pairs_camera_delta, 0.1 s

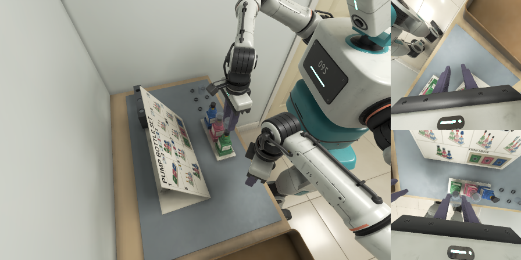R 123 -25 685, 1 59 81, -29 -77 57, 35. L 183 151 601, 1 59 81, -46 72 -52, 35. Base. Camera 754, -1 -59 -81

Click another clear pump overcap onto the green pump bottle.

R: position x=-1 y=+0 z=+0 rotation rx=+0.0 ry=-0.1 rz=+0.1 grip=-7 | L: position x=+0 y=+0 z=+0 | base forward=+0 left=+0 turn_left=+0.0
